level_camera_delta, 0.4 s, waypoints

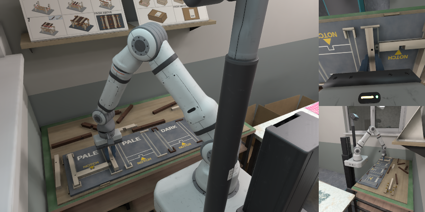R -228 699 737, 0 100 0, -89 0 -46, 17. Base. Camera 751, -1 51 86, 100 1 0

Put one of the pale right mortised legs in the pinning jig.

R499514501499501500483 B500500500
